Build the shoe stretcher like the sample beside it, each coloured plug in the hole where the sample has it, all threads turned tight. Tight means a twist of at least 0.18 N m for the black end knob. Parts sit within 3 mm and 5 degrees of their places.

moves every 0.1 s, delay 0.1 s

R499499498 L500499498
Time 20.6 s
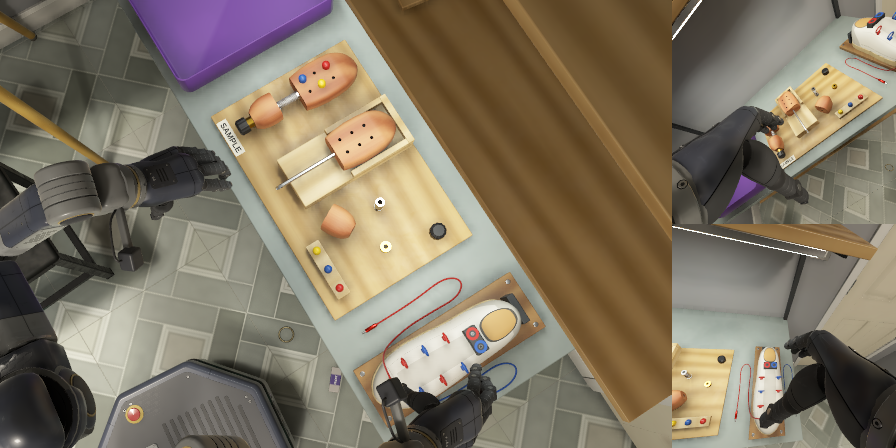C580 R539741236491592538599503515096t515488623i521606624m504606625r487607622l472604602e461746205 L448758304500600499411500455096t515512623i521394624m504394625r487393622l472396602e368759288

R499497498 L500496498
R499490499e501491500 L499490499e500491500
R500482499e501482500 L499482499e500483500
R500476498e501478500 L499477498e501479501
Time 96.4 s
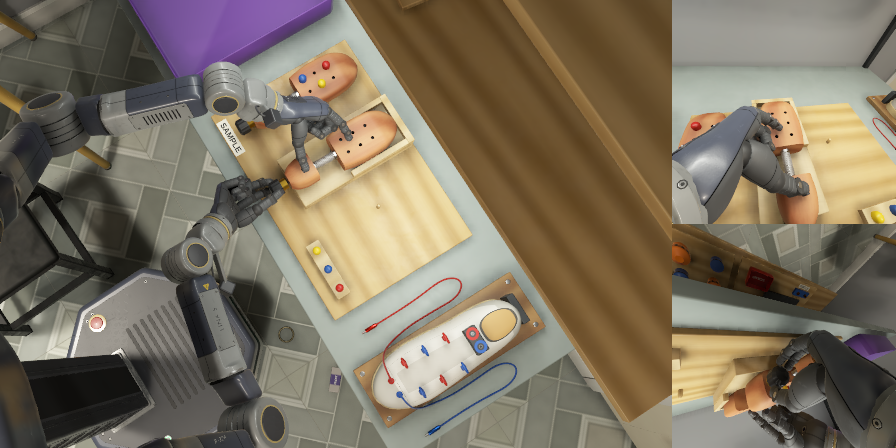C580 R475817320584515552460582541033t515523624i524571626m506570625r490542556l478541552e472792216 L500808338534574443420492441061t519505624i515403625m506456574r490460566l479461560e385782341

R501501501463494479500i500501500m500502501r500498506l501498505
R501501501460494477500r500499504
R501501500459493475500l500500503 Li499498499
R501500500459492475500r500500502l500500503
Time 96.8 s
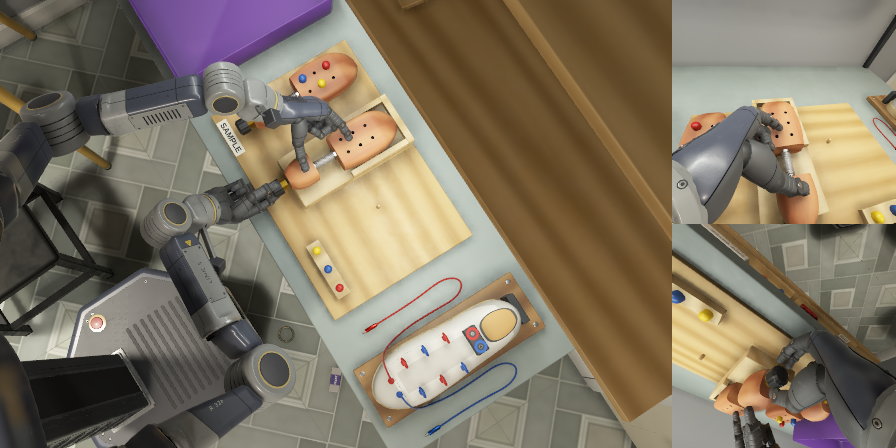C580 R475817320584515552490599487036t515521624i524573626m506572625r490541561l478539556e473781238 L500808338534574443420492441061t519505624i515403626m506456574r490460566l479461560e385782341

R501500500459493476500l500500502
R502501500461494477500r500500502
R502501500463493478500r500500502l501500501
R502501500464493479500r500500502
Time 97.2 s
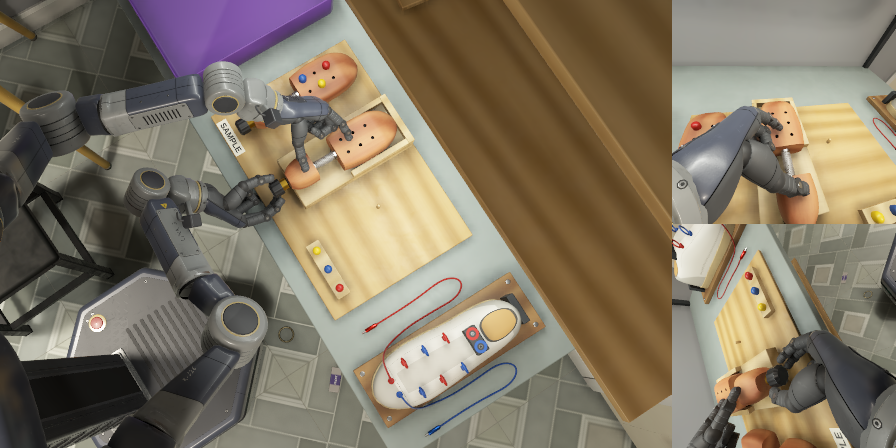C580 R475817320584515552528569434037t515521624i524573626m506573626r490541563l478539558e462773254 L500808338534574443420491441061t519505624i515403625m506456574r490460566l479461560e385782341

R501501500465494480500r500500502l501500501
R501501500468495481500
R502501500472495483500
R502501500479496488500
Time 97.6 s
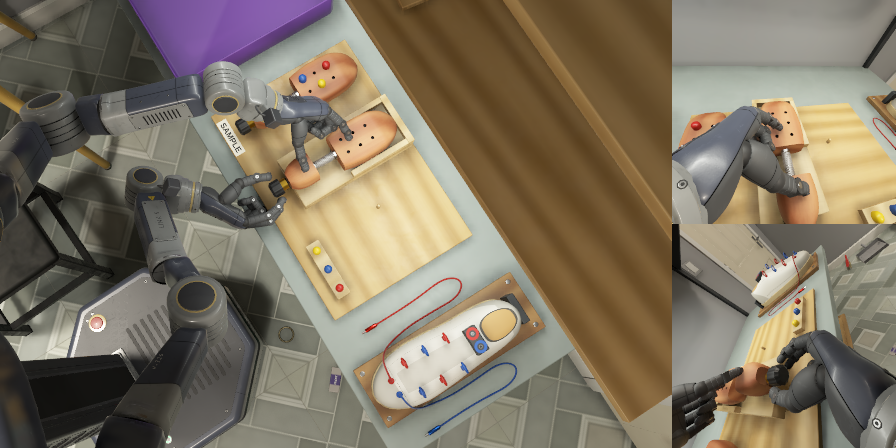C580 R475817320584516551549515414037t515521624i524573626m506573626r490541565l479539559e448772261 L500808338534574443420491441061t519505624i515403625m506456574r490460566l479461560e385782341

R501501500487498493500 Li498498500
R501501500494499496500
hold
hold
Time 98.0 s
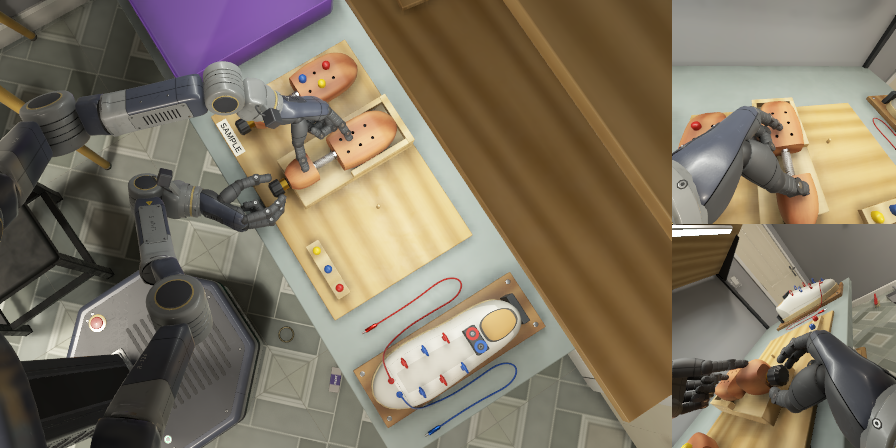C580 R475817320584515551553489416037t515521624i524573626m506573626r490541565l479539559e442773261 L500808338534574443420491441061t519505624i515402626m506456574r490460566l479461560e385782341

Li498499499
hold
R502502500 Li498499498
hold
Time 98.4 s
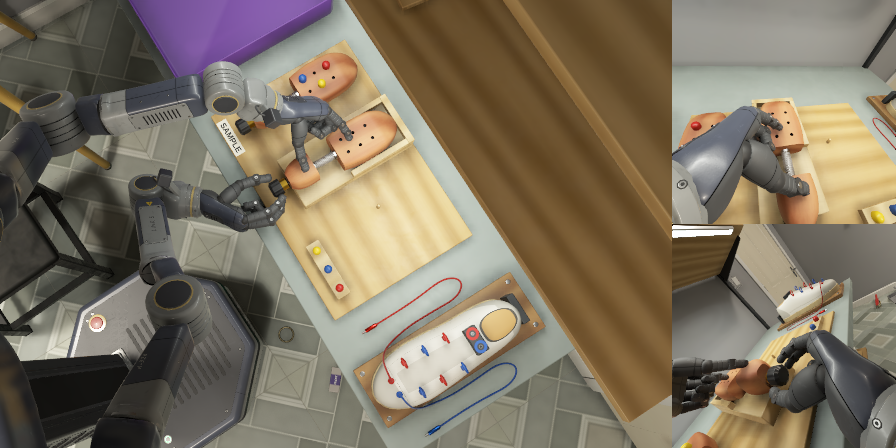C580 R475817320584515551553489416037t515521624i524573626m506573626r490541565l479539559e442773261 L500808338534574443420491441061t519505624i515402625m506456574r490460566l479461560e385782341

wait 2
Li498500500
hold
R501501500503500502500t500508500i500491500m500491500 Li498501501
R501501500508501505500t500512500i500487500m500487500
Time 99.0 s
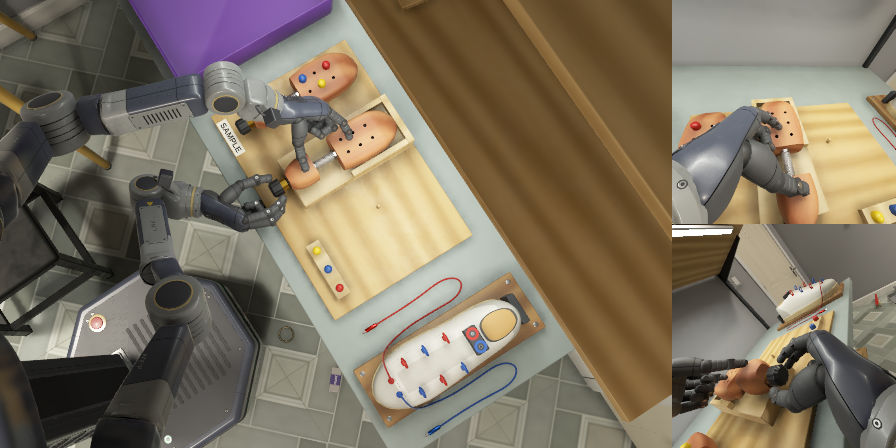C580 R475817320584515552553490416036t515521624i524573626m506572626r490541565l479539559e442773261 L500808338534574442420491441061t519505624i515402625m506456574r490460566l479461560e385781341

R501500500515503509500t500512500i500488500
R501500501523505514500t501502499i499499499m500501499
R502501501529506519500t503507497i498498498m500500497r500500498l500500498e528493497
R502501501533506521500i498499498r500500497 Li499501500
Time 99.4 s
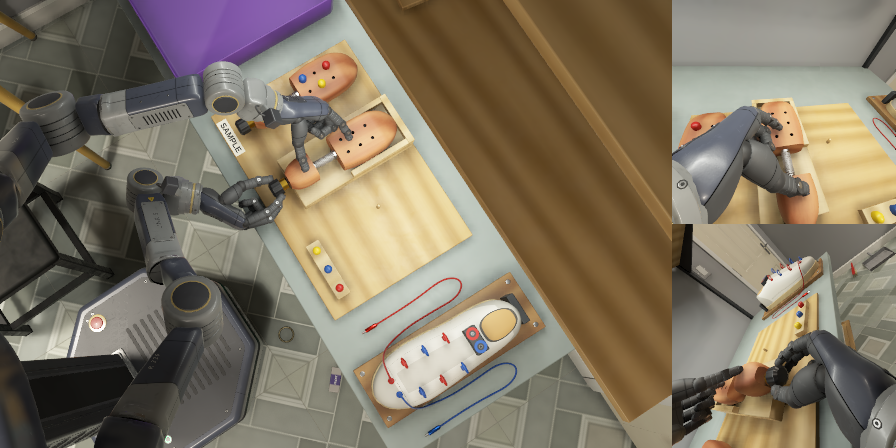C580 R475817320584515551548522415025t513526625i525567626m506566626r490541565l479539559e448772261 L500808338534574443420492441061t519505624i515402625m506456574r490460566l479461560e385782341

R501501500535506521500t503509499i499494499m500495499l500500497
R501500500536507522500t502508499i499493499r500500497
R501501500537507523500t502509498i499492498r500500497l501501498
R501501500539507524500t503511498m500495498l501501498
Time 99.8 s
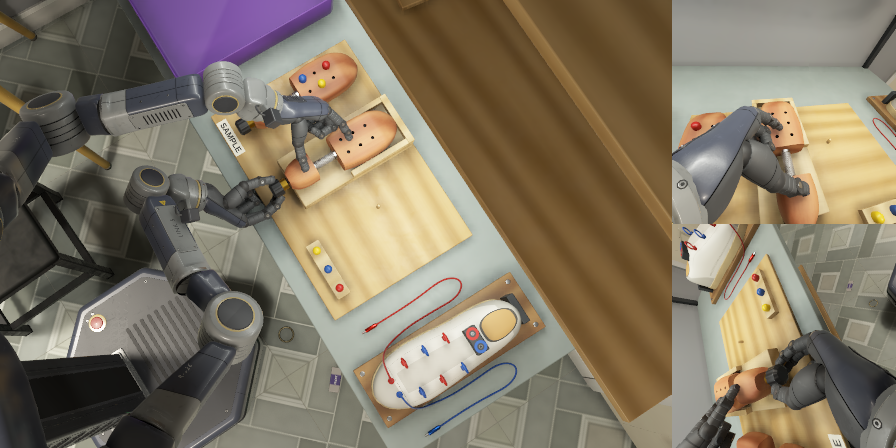C580 R475817320584516552523576439024t514527624i524567626m506565626r490541562l479539556e463772255 L500808338534574443420492441061t519505624i515402625m506456574r490460566l479461560e385781341

R502501500541508525500r500500497l500501498
R501501500541508525500l500500498 Li498501500
R501501500540508525500r500501497l500500498
R501502500538507524500l500501498
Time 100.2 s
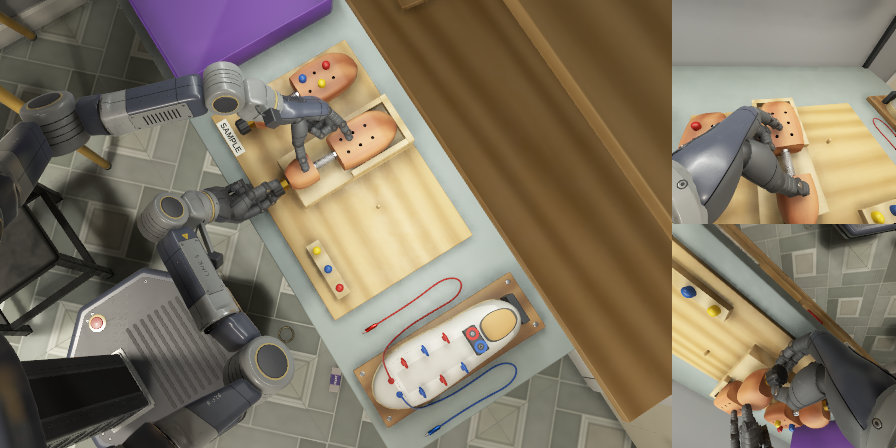C580 R475817321584515552485599495024t514527624i524567626m507565625r491541559l479540554e473780238 L500808338534574443420492441061t519505624i515402625m506456574r490460566l479461560e385781341

R501502500536507522500e497524451
R501503500533506520500t504511497r499501499l500501498
R501503500529505518500
R501503500526504516500
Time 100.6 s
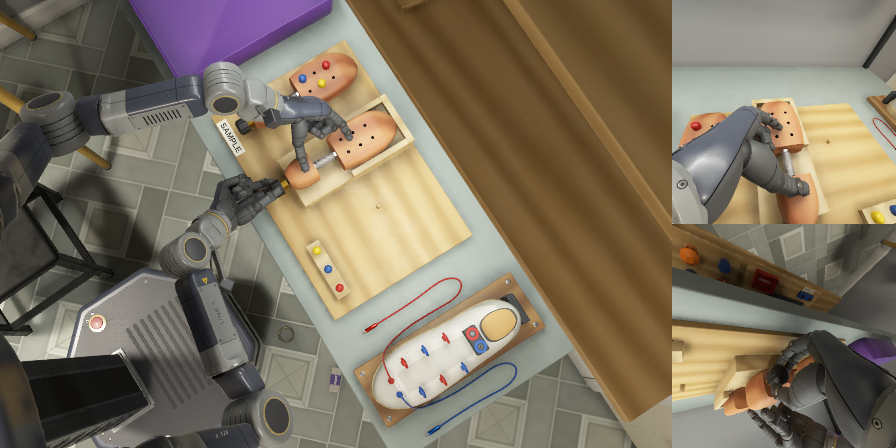C580 R475817320585515551458577547024t514527624i524567626m507564625r490542557l478542551e472791217 L500808338534574443420492441061t519505624i515402625m506456574r490460566l479461560e385781341

R501503501520503513500 Li499502500
R500503501513502508500
R500503501507501504500
hold
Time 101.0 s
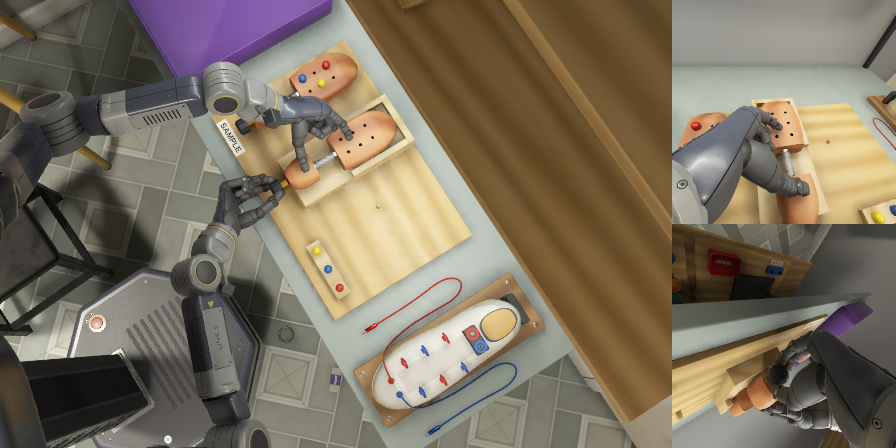C580 R475817320585515551450553568023t515527624i524567626m507564625r490542556l478542551e463798205 L500808338534574443420492441061t519505624i515402625m506456574r490460566l479461560e385781341

hold
R500503500495499498500t503509499i499494499m500498500r500501499
R500503500490498495500t501503500i500498500m500499500r500501500
R501503501483497491500t500499500i500501500m500501500r500499500
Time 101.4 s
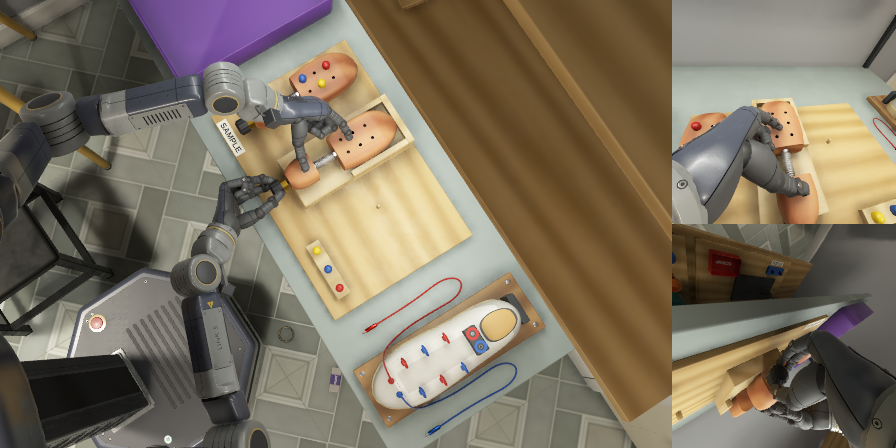C580 R475817320584515551450557565024t515527624i524567626m506564625r490543556l478542551e463798204 L500808338534574443420492441061t519505624i515403625m506456574r490460566l479461560e385781341

R501503500477496487500t499498500i500502500m500502500r500499500
R501502500472495484500t500497500i500503500m500504500 Lt474481497
R501501501469494482500t500497500i500505500m500504500
R501501502466493480500t500496500m500506500r500499502l500499504
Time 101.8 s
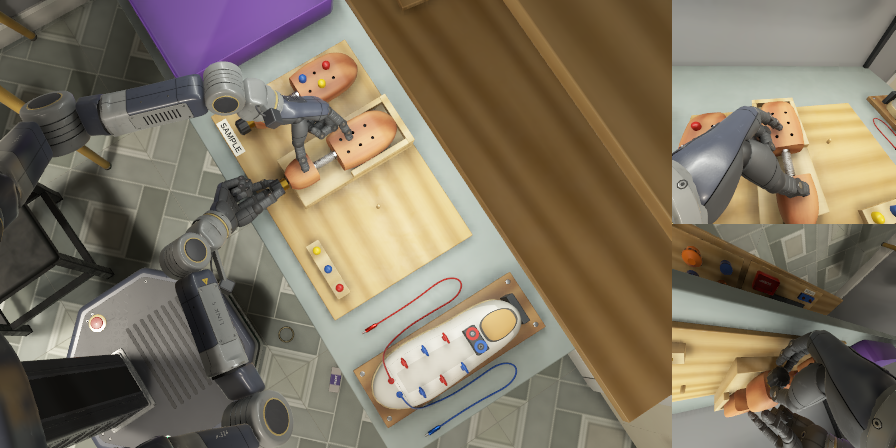C580 R475817320584515551463585536031t515523625i524570626m506567625r490542556l478542551e472791216 L500808338534574443420491441062t519506624i515403625m506456574r490460566l479461560e385781341

R500501501463493478500i500503499r500499506l500499503 Lt474480498
R500500501460493476500l501498506
R501500501459493475500t501501500l500500503
R501501500459493476500r500500502l500500503 Lt474479498
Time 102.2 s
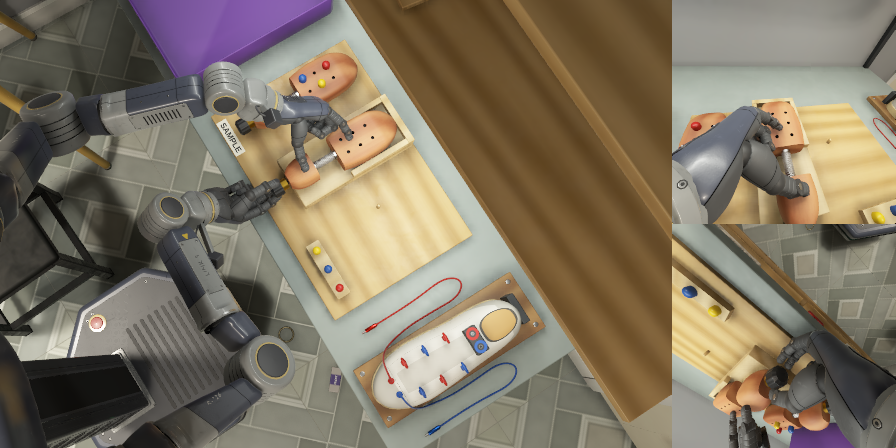C580 R475817320584515552496598479038t514520625i524573625m506572625r490541562l479540556e474780238 L500808338534574443420492441062t519506624i515403625m506456574r490460566l479461560e385781341

R501501500459493476500r500500502l500500502
R501501500461493477500r500500502
R501501500463494478500r500500502
R502501500465494479500r500500502l500500501 Li498503501
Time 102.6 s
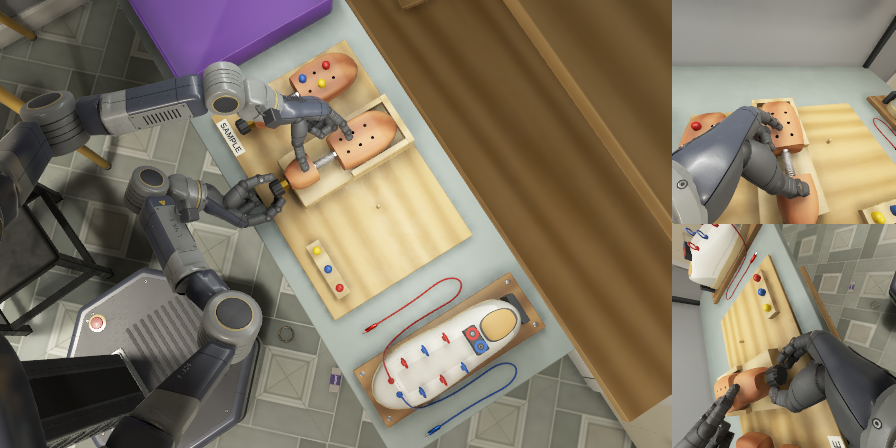C580 R475818320584515552532563429037t515521625i524573625m506572625r490541564l478540558e462772255 L500808338534574443420492441062t519506624i515403625m506456574r490460566l479461560e385781341

R502501500466494480500 Lt474478499
R502501500468494481500 Lt474479498
R501501499472495483500l501499501 Lt474479498
R501501499479496488500
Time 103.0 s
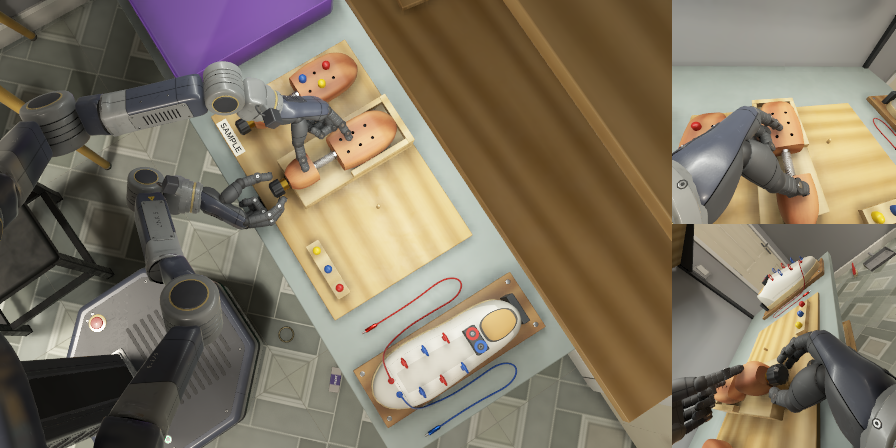C580 R475817320584515552551509414037t515521625i524573625m506572625r490541566l478540559e448771261 L500808338534574443420492441061t519505624i515403626m506456574r490460566l479461560e385781341

R501501500487498493500 Li498502500
R502501501494499497500
hold
R501501500
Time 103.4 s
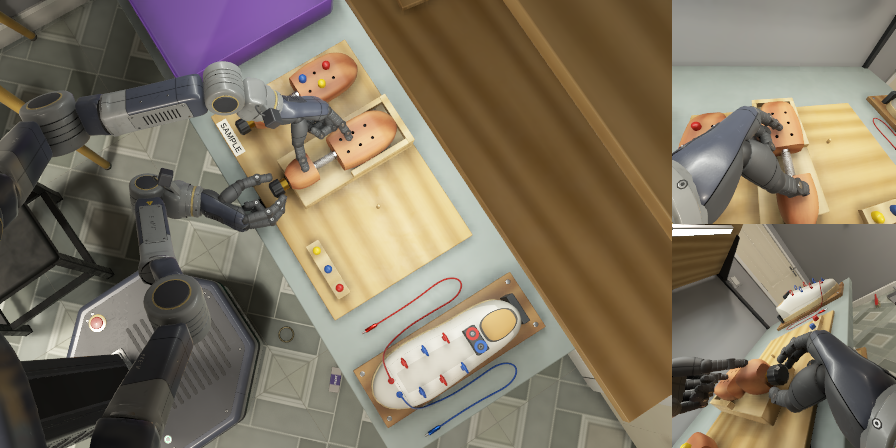C580 R475817320584516551553489416037t515521625i524573625m506572625r490541566l479539560e442773261 L500808338534574443420492441061t519505624i515403626m506456574r490460566l479461560e385781341

Lt474480498i498503499
R501501500501500501500t500505500i500497500m500496500
R501500500505501503500t500512500i500489500m500488500
R501500500511502506500t500512500i500489500
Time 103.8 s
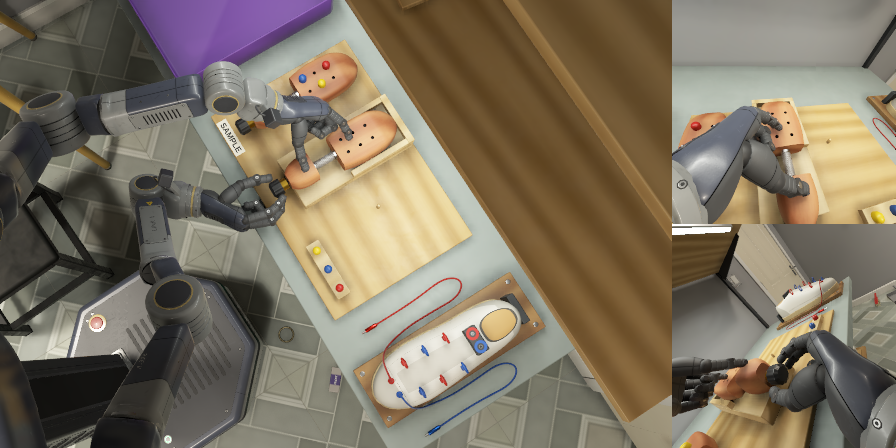C580 R475817320584516552553491416033t515523625i524572625m506570625r490541566l479539560e442773261 L500808338534574443420492441061t519505624i515403625m506456574r490460566l479461560e385781341

R502500500519504511500t500502500i500490500m500498500 Li499503501
R502500500527505516500t501505498i499501499e527493499
R502500500532506519500t502510497i498500499m499498498r500500497l500500498
R501500500533506521500t503511497l501500497
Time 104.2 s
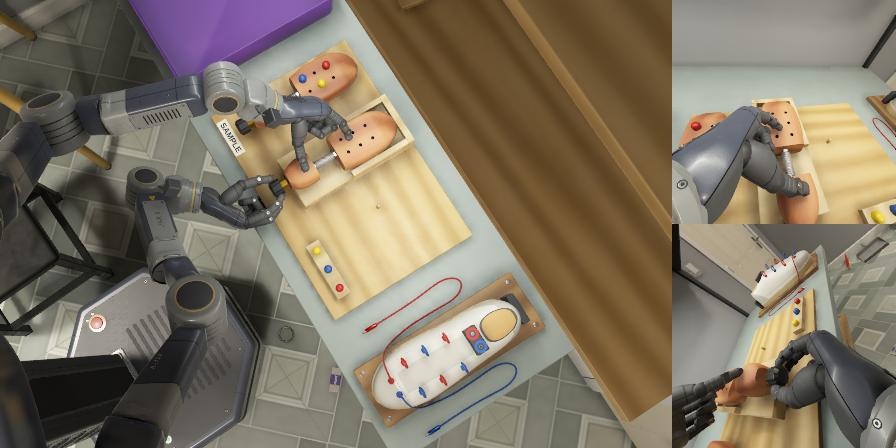C580 R475817320584515552546529416026t514526625i524567626m507567626r490541566l479539560e450771261 L500808338534574443420492441061t519505624i515403625m506456574r490460566l479461560e385782341

R501500500535507522500t503508498r500500497
R501501500537507522500t503508498i500497499r500500497l501501497
R501501499538507523500t503508498i500496499m500496498r500500497 Li498502501
R501501499540507525500t502509498m500495498l500500498
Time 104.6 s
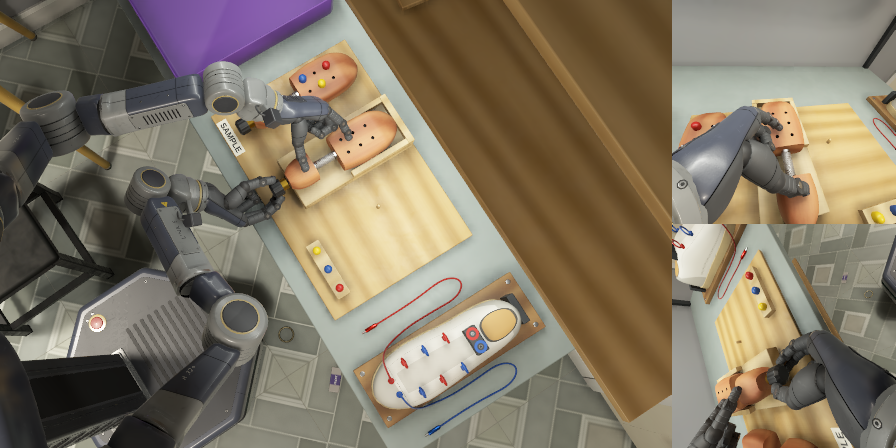C580 R475817321584515551520580444025t515528624i524568625m506567626r490540562l479540556e464772254 L500808338534574443420492441061t519506624i515403625m506456574r490460566l479461560e385782341

R501501499541508525500i499496499r500500497l500500498
R501502499541508525500l500500498
R501502500540507524500t503509498r500501497l500501498 Li498501500
R500502500538506523500
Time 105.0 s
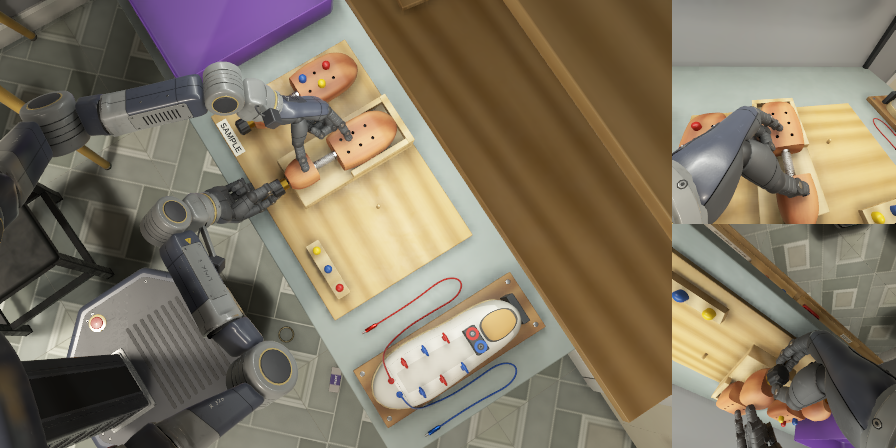C580 R475817320585515551481598502025t514528624i524568625m506567625r490540559l479540553e475781236 L500808338535574443420492441061t519505624i515404626m506456574r490460566l479461560e385782341

R500502500535506521500
R500502500531505520500r499501499l500501499e487522456 Li499501499
R500502501528504517500 Li499500499
R500502501525504515500
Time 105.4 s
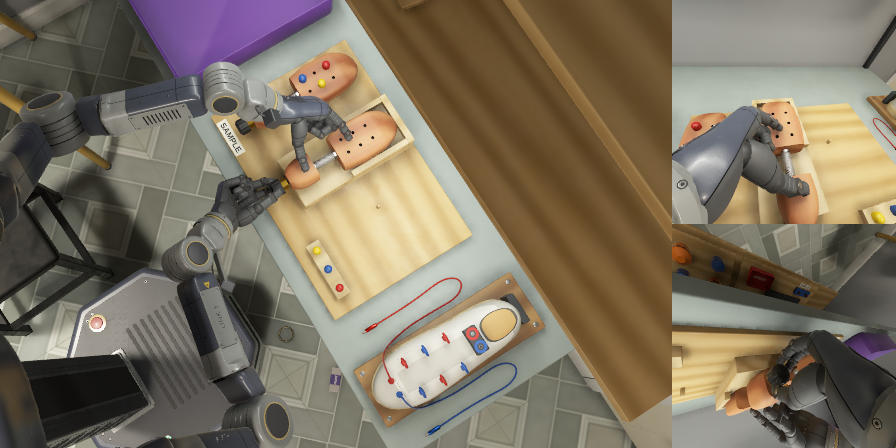C580 R475816320585515551456574551025t515528624i524569626m506566625r490542557l478541552e472792215 L500808338535574443420492441061t519505624i515403626m506456574r490460566l479461560e385782341

R500502501518503511500t503508498i499495498r500501499l500501499
R500502501511501506500
R500502501505500503500
hold
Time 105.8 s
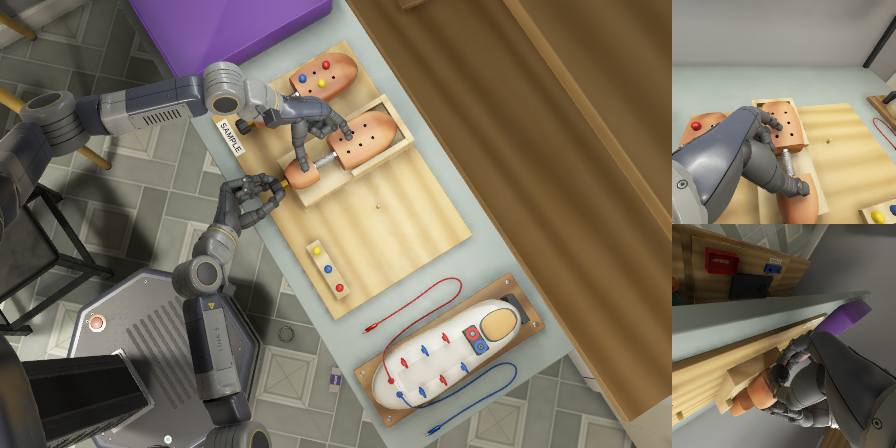C580 R475817320585515551449552569025t516528624i524569625m506566625r490542556l478542551e464798204 L500808338534574443420492441061t519505624i515403625m506456574r490460566l479461560e385782341

hold
R500501501495499498500t501507499i499496500m500498500
R500501501490498495500t500502500i500499500m500499500
R500502500483497490500t500499500i500501500m500501500
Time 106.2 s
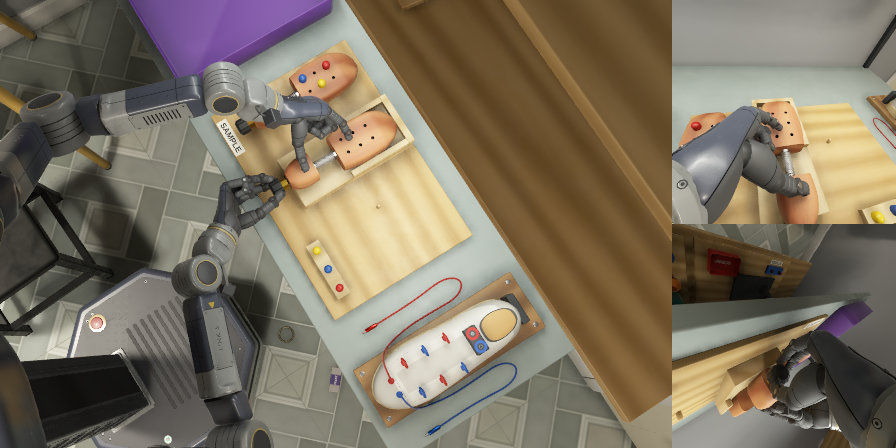C580 R475817320584515551450556566025t516527624i523569625m506566625r490543556l478542551e464798204 L500808338534574443420492441061t519505624i515403625m506456574r490460566l479461560e385782341

R500502500477496486500t499498500i500502500m500502500
R500502501472495484500t500497500i500503500m500504500
R501501501469495482500
R501501501466494480500i500501500
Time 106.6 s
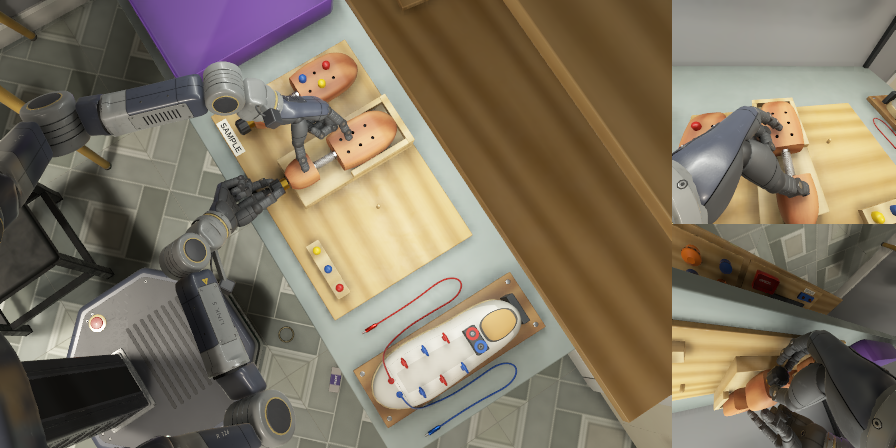C580 R475817320584515552463585536031t516524624i524571625m506569625r490543556l478542551e473791217 L500808338534574443420492441061t519505624i515403625m506456574r490460566l479461560e385782341

R501501501463494478500t500498500m500503500r500499502l500499501 Li499500501
R501501501460493477500r500498503
R501501500459493476500l500499501
R502500500459493476500t499499500i500501500r500498503l501497503
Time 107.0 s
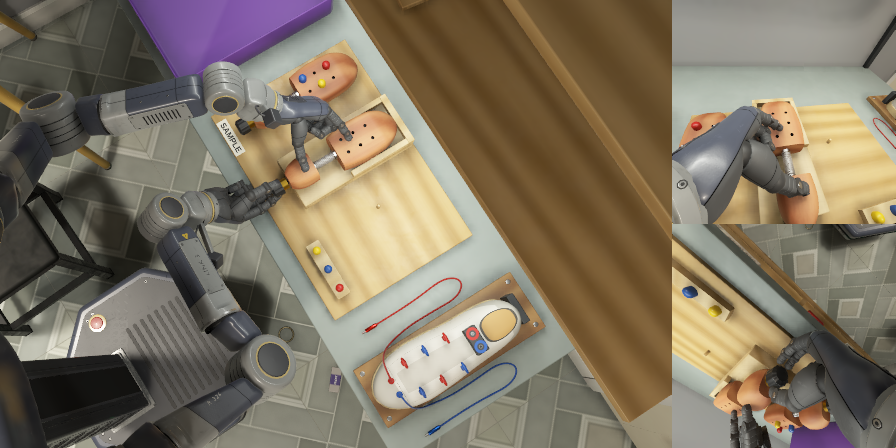C580 R475817320584515552496598479035t516522624i524572625m506572625r490541558l478541552e474780238 L500808338534574443420492441061t519505624i515403626m506456574r490460566l479461560e385782341

R501500500460493476500m501501500r500500505l501498505 Li499500499
R501501500461493477500r500500505l500500504 Li499499499
R501501500463494478500l501500503
R502501500465494479500r500500502
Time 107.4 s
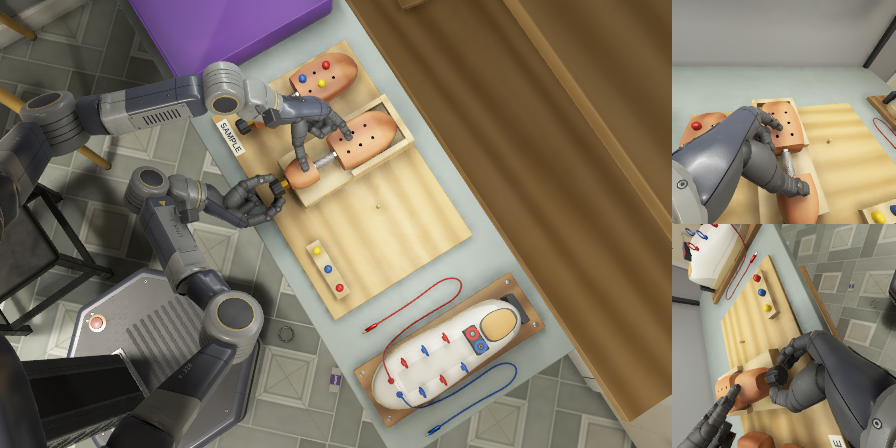C580 R475817320584515552532563429036t515521624i524573625m506573625r490540563l478540556e463772255 L500808338534574443420492441061t519505624i515403626m506456574r490460566l479461560e385782341

R502501500466494480500r500500502l500500502
R502501500468495481500r500500502l500500502 L500517499i498500499
R501501500471495483500
R501501500479496488500
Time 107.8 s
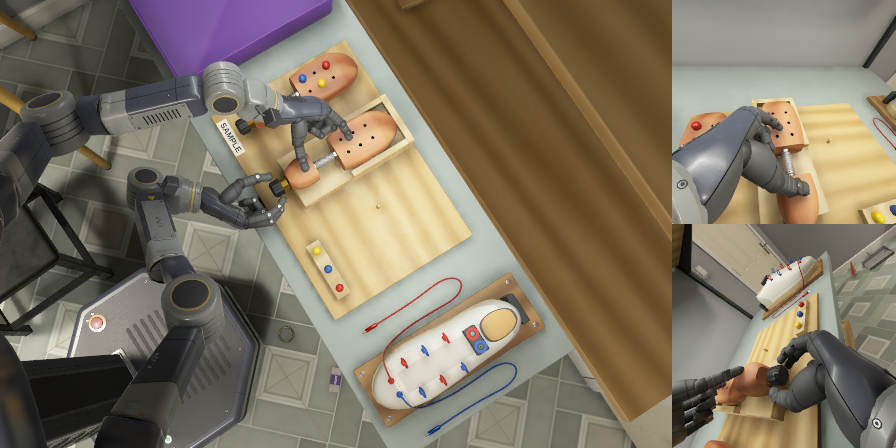C580 R475817320585515551550510414037t515521624i524573625m507573625r490540566l478539559e448771261 L500808338534574443420491441061t519505624i515403625m506456574r490460566l479461560e385782341

R502501500487498493500 Lt474481498
R502501500494499497500
hold
R501501500500500500500
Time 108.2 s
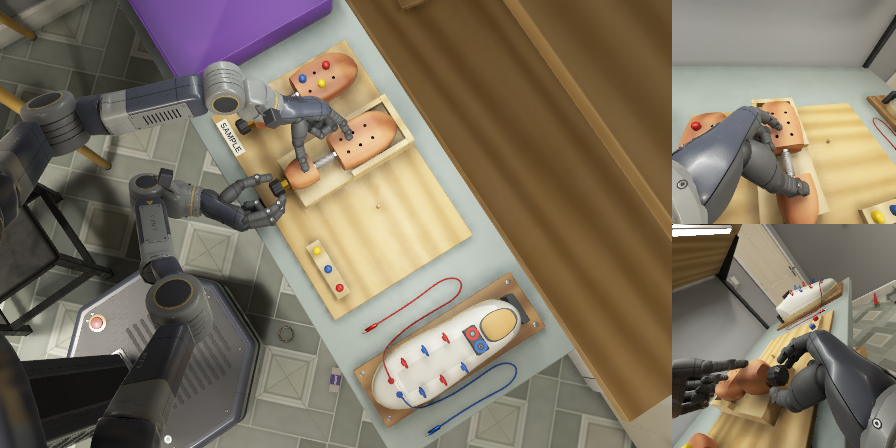C580 R475817320584515551553490416037t515521624i524573625m507573625r490540566l479539559e443773261 L500808338534574443420491441061t519505624i515403625m506456574r490460566l479461560e385782341

Li499500501
hold
R502501500501500501500t500504500i500496500m500496500
R502501500505501503500t500512500i500488500m500488500
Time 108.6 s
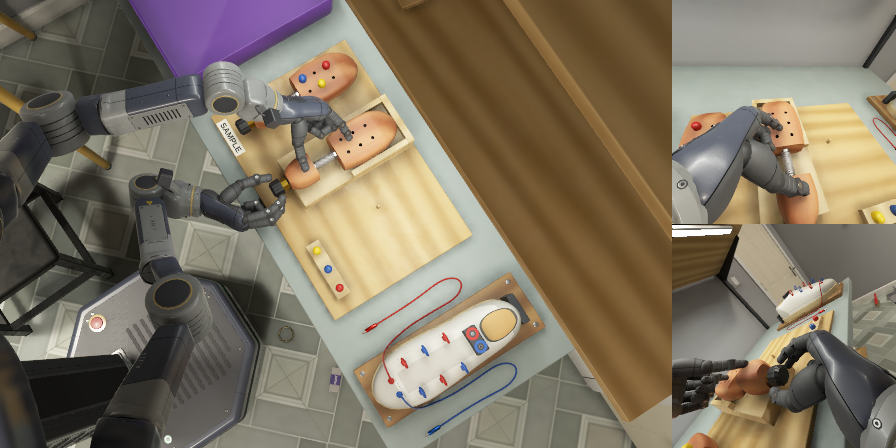C580 R475817320584515551553490416036t515521624i524573625m507573625r490540566l479539559e443773261 L500808338534574443420492441061t519505624i515403626m506456574r490460566l479461560e385782341

R501500500511502506500t500512500i500488500
R501500500519503512500t500501500i500500499m499500500
R501501501527505517500t502505498i499500499m499501499r500500499l500500499e525492499 Li499499499
R501501501531506519500t503510496i499498498m500499497r500500497l501500497
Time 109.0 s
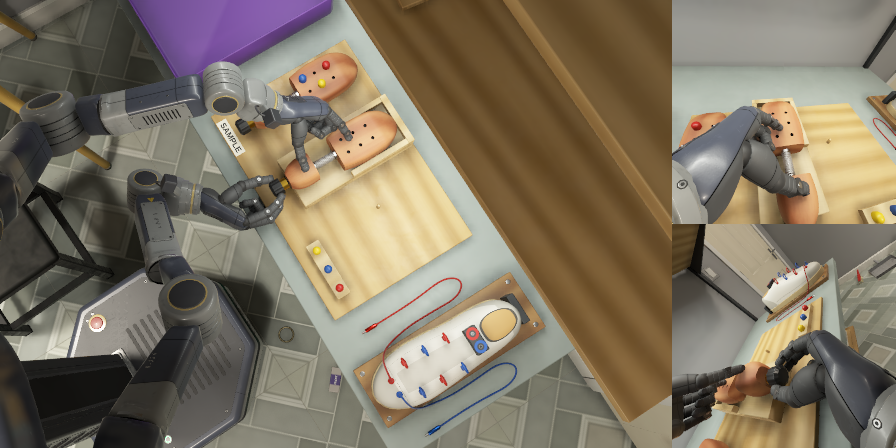C580 R475817320584515552549516415027t514526625i524567626m506567626r490540566l479539559e447772261 L500808338534574443420492441061t519505624i515403626m506456574r490460566l479461560e385782341

R501501500533506520500t503509497m500497498
R501501500535506522500t502507499i499495499m500496499r500500497
R501501500537507522500i499494499r500500497l501500498
R501501500538507523500t502508499m500496499l500500498
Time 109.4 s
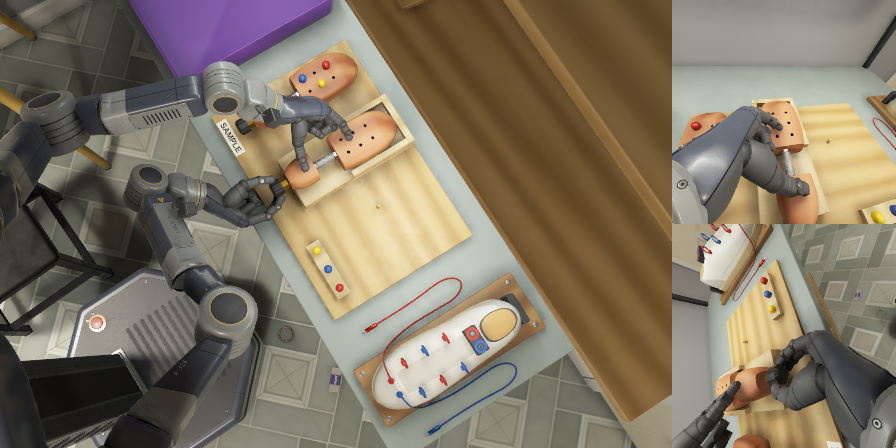C580 R475817321584515551528570434025t515527624i524568625m506567625r490540563l479539556e461771257 L500808338534574443420491441061t519505624i515403625m506456574r490460566l479461560e385782341

R501501500539507524500t502510498i499494499m500496499r500500497l500500498
R501500500540507525500r500500497l500501498
R501501500541508525500l500501498e519521454
R501501500540508524500r500501497l500501498 Li498500500
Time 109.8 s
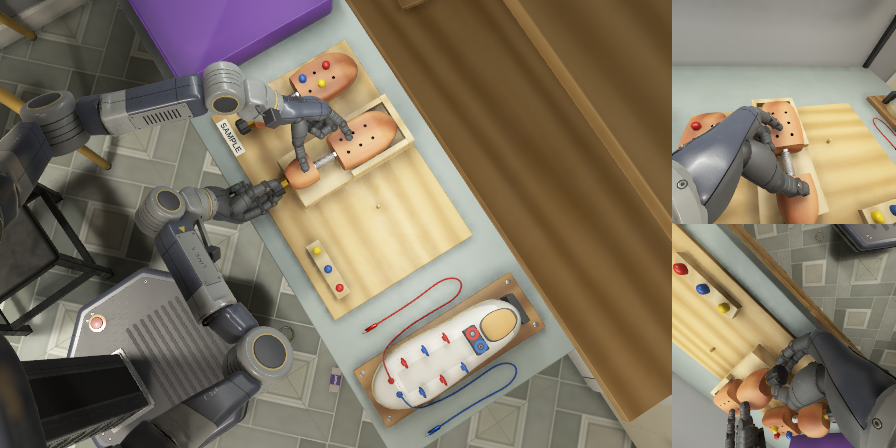C580 R475817320584515551490599486025t514527624i524568626m506567625r490540559l479540553e473778241 L500808338534574443420491441061t519505624i515403625m506456574r490460566l479461560e385782341

R501501500538507523500t503510498
R501501501535506521500
R501501501532505519500i499493498r500501499l500501499
R500502501528504517500 Li498499499
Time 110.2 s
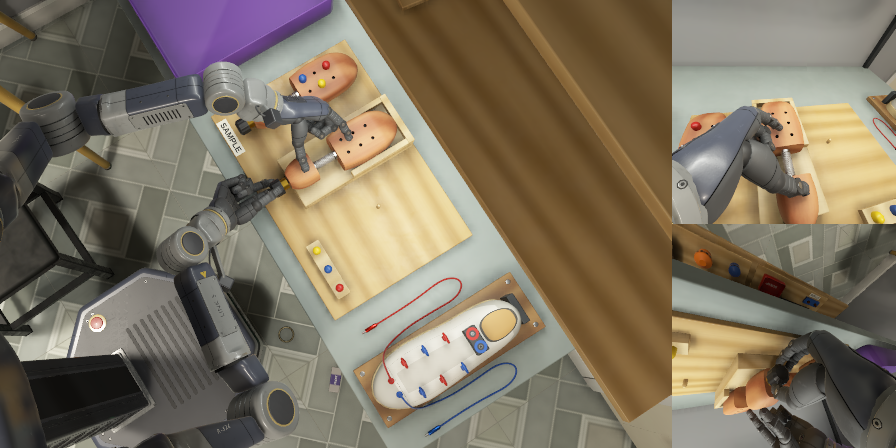C580 R475817320585515551460581542025t514528624i524568626m506567625r490541557l478540552e475788220 L500808338534574443420492441061t519505624i515403625m506456574r490460566l479461560e385781341

R500502501524504515500
R500501501518503511500t503508498r499501499 Lt474481498
R500501501511501506500t503510498 Li499500500
Rt503506499i499494499m500498500
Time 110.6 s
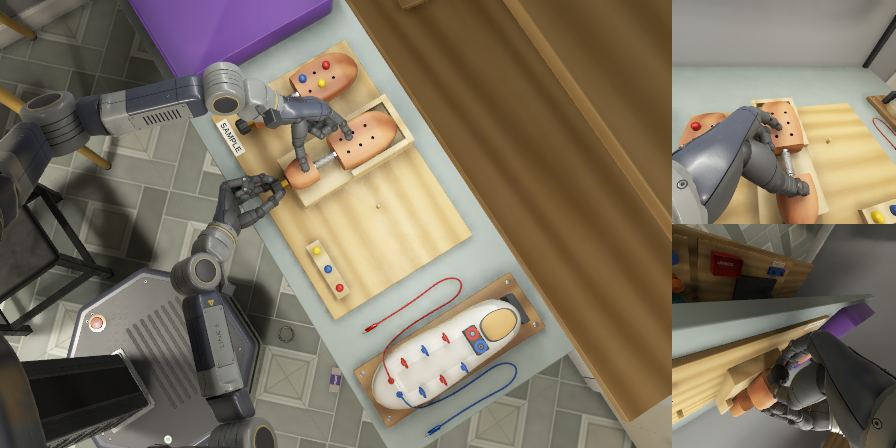C580 R475817320585515551450554567025t515527624i524568626m506566625r490542556l478541551e466797206 L500808338534574443420492441061t519505624i514402625m506456574r490460566l479461560e385781341

R500502501501500501500t502507499r500501500
Rr500500501l500500501
Ri499495498m500499499
hold
hold
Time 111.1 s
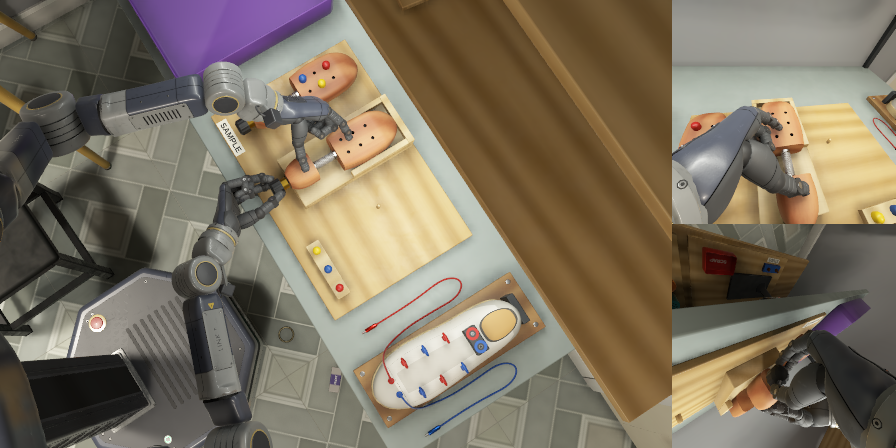C580 R475817320584515551449552569025t515526625i524567626m506566625r490542557l478541552e464798204 L500808338534574443420492441061t519505624i515403625m506456574r490460566l479461560e385781341

R501501500496499498500t501504499i500498500m500499500
R501501500491498495500t501500500i500500501m500500501
R500501501485497491500t500498500i500501500m500501500
R501502501479497488500t500497500i500502500m500503500
